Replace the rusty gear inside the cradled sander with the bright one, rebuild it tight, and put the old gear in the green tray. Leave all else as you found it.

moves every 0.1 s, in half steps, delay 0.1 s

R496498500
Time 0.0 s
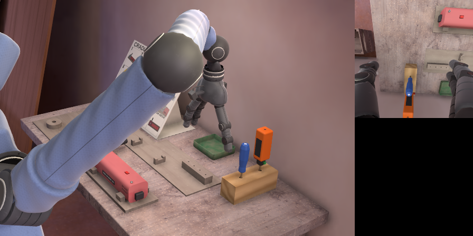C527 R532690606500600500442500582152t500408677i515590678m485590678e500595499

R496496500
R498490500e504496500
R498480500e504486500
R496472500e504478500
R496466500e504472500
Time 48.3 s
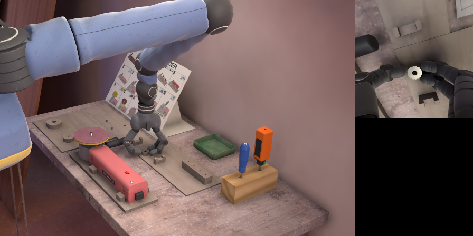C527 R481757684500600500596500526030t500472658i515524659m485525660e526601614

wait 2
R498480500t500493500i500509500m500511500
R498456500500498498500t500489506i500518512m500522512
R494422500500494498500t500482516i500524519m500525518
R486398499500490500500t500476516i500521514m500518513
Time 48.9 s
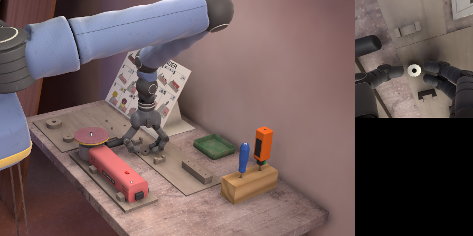C527 R481751684500600500596500527051t500464662i515536667m485540667e526594612

R474380496500486500500t500473510i500520506m500516505
R457380491498482500500t500473504i500527502m500524502
R429398485498480500500t500478500i500525501m500523501e478424500
R400426481498478500500t500486500
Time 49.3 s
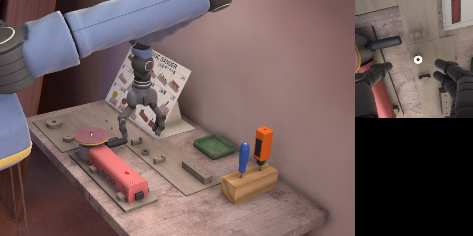C527 R475727682500600501593499538113t500431677i515567678m485567678e523577608

R380460476498478500500t500492500m500506500
R372486475498480502500i500502500
R374500475498482502500e465502565
R384506476498484500500t500501500e465504567
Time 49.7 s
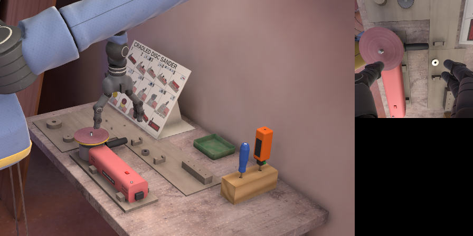C527 R454720678500600501587499550134t500420677i515577678m485578678e518573615

R410510480498488500500t500501500e470512556
R439516486e483518537
R470510494500498502500
hold
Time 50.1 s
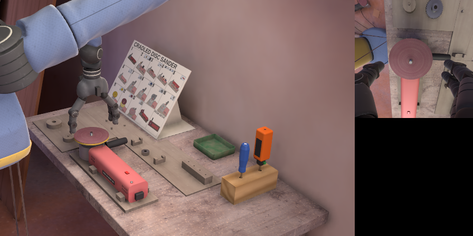C527 R435722673501600500582499557134t500421677i515578678m485578678e510574628

hold
hold
R496498500
Rt500498500i500502500m500502500
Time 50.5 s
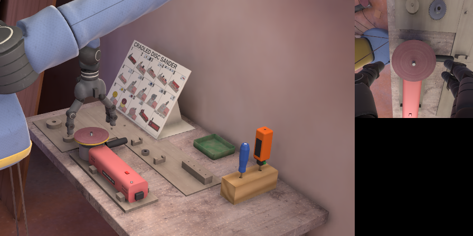C527 R434723673500600500582500557134t500421677i515578678m485578678e510575629

Rt500494501i500506501m500506501
Rt500490500i500510500m500510500
Rt500493501i500510500m500510500
Rt500493500
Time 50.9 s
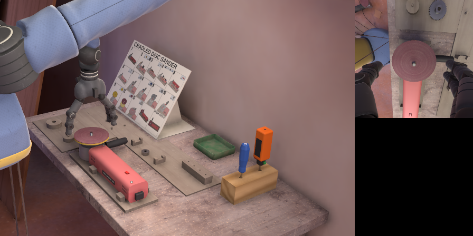C527 R434723673500600500582500558151t500413677i515586678m485586678e510575629

hold
Rt500498499
hold
R496502500t500504499i500495500m500496500
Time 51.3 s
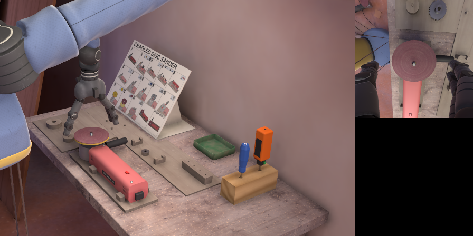C527 R434723673500600500582500557152t500408677i515590678m485591678e510575629

R498522500t500512500i500488500m500488500
R498544500t500512500i500488500
R498552500t500507500i500498500m500497500
R498544498t500501501i500499501m500500501
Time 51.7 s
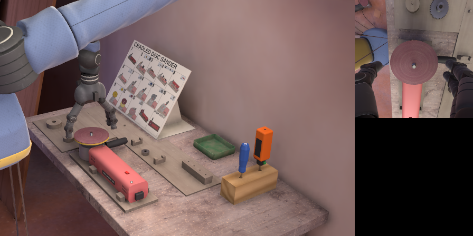C527 R434728673500600500582500557138t500419677i515579678m485580679e511579630

R498524498t500497500i500497500m500497500
Rt500501499i500496499m500497499
R496498500t500503499i500497499m500498499
Rt500502500i500501500m500501500
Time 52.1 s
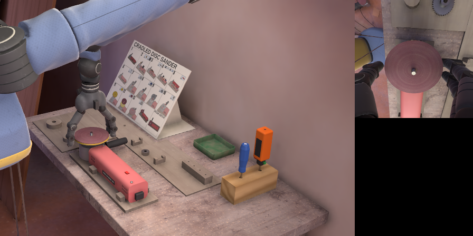C527 R434734673500600500582500557134t500420677i515576678m485577678e511585632

Rt500504501i500497501m500497501
Rt500504500i500495500m500495500
Ri500496500m500496500
Rt500503499i500496499m500497499
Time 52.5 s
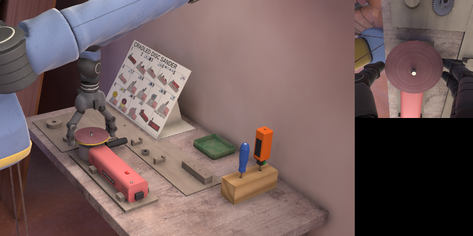C527 R434734673500600500582500557128t500424677i515574679m485575679e511585632

Ri500496500m500497500
Rt500502500i500496500m500496500
Rt500503500i500495500m500496500
Rt500504500i500495500m500496500
Rt500499500i500501500m500496500
Ri500501500m500496500
Rt500502500i500498500m500499500
